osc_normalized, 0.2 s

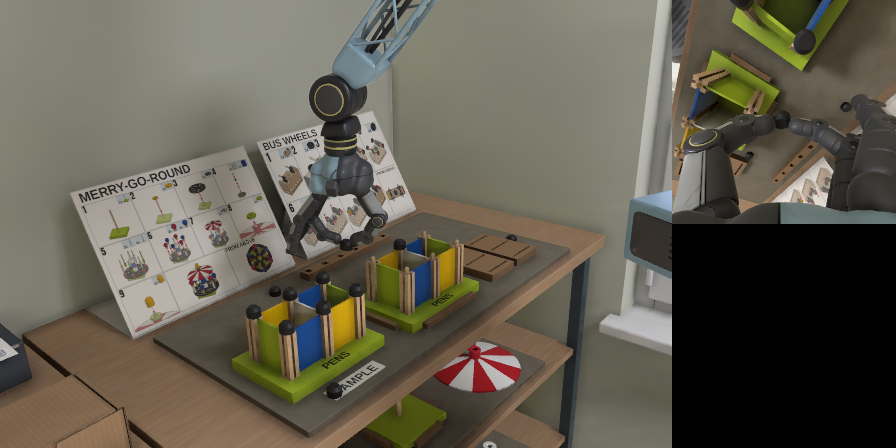R 668 400 153, 1 0 -100, 61 79 1, 16, tips 0 -23 160, 30 95 175, 0 16 160, -30 102 174. Camera -377 849 627, 86 -36 -36, -40 -91 -5

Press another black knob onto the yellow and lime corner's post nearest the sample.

[-0.091, -0.147, 0.005, 0.000, 0.000, 0.000, 0.99, 0.000, 0.000, 0.000, 0.000, 0.000, 0.000, 0.000, 0.000, 0.000, 0.000, 0.000, 0.000]
